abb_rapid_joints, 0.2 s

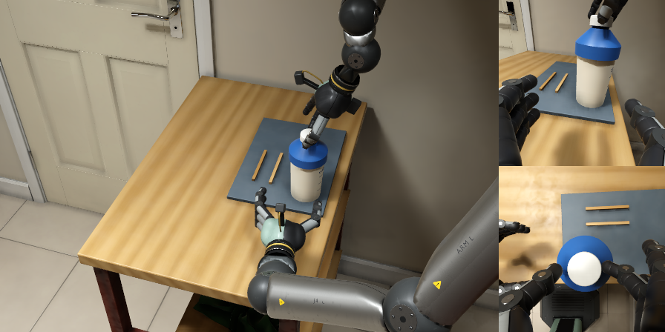R joints 92 37 -114 123 -65 -33 -101, 483 -146 198, 38 3 -92, 6 -100 -1, 46, tips 0 -33 145, 23 77 146, 0 31 146, -23 77 145. L joints 20 20 -35 59 -59 31 86, 494 -15 96, 14 -99 -9, -99 -14 1, 104, tips 0 62 145, 23 -59 146, 0 -60 147, -23 -60 147. Torso joints 900. Base. Camera 280 896 1019, 24 -72 -66, -95 -31 -1
T_ROB_R: MoveAbsJ [91.8,36.9,-113.9,123.3,-65.2,-33.4,-101.2], vmax, fine, tool0;
T_ROB_R: g_MoveTo 46.2;
T_ROB_R: Set_thumb [0.0,-32.6,144.7];
T_ROB_R: Set_index [23.0,77.0,146.0];
T_ROB_R: Set_middle [0.0,31.4,146.0];
T_ROB_R: Set_ring [-23.0,76.9,145.4];
T_ROB_L: MoveAbsJ [20.4,20.4,-35.1,59.1,-59.3,31.1,85.7], vmax, fine, tool0;
T_ROB_L: g_MoveTo 104.0;
T_ROB_L: Set_thumb [0.0,62.0,144.9];
T_ROB_L: Set_index [23.0,-59.5,146.4];
T_ROB_L: Set_middle [0.0,-59.7,146.7];
T_ROB_L: Set_ring [-23.0,-59.8,146.6];
Set_torso [899.9];
Set_base [0.0,0.0,0.0];

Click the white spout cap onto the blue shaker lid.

T_ROB_R: MoveAbsJ [93.4,37.1,-113.0,124.8,-67.1,-31.9,-99.5], vmax, fine, tool0;
T_ROB_R: g_MoveTo 57.3;
T_ROB_R: Set_thumb [0.0,-39.6,144.7];
T_ROB_R: Set_index [23.0,90.6,138.3];
T_ROB_R: Set_middle [0.0,37.9,146.1];
T_ROB_R: Set_ring [-23.0,92.2,137.3];
T_ROB_L: g_MoveTo 104.8;
T_ROB_L: Set_thumb [0.0,62.9,144.7];
T_ROB_L: Set_index [23.0,-59.3,146.3];
T_ROB_L: Set_middle [0.0,-60.1,146.6];
T_ROB_L: Set_ring [-23.0,-59.7,146.5];
Set_base [0.1,-0.1,0.0];
